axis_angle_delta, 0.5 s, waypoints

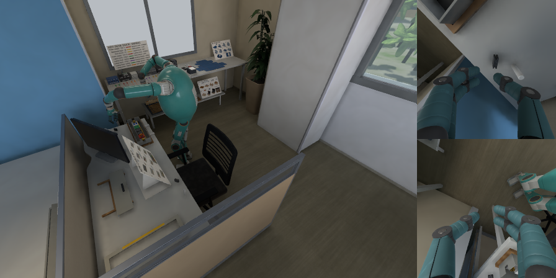R 344 -242 890, 0 -1 -100, -87 50 -1, 25, tips 0 -22 146, 12 21 146, -12 20 146. L 584 170 849, 15 -4 -99, 20 98 -1, 24, tips 0 21 145, 12 -20 147, -12 -20 147. Base. Camera -288 1603 1815, -2 -75 -66, -100 5 -3

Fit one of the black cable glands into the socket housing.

right position: 0.0 0.0 0.0; gripper: 2.4; thumb: 0.0 0.1 0.1; index: 0.0 0.1 0.0; middle: 0.0 0.1 0.0
left position: 1.2 2.0 -2.7; rotation: 0.10 -0.57 -0.82 3.6; gripper: 2.4; thumb: 0.0 0.0 0.1; index: 0.0 -0.1 0.0; middle: 0.0 0.0 0.0
base: 0.0 0.0 0.0
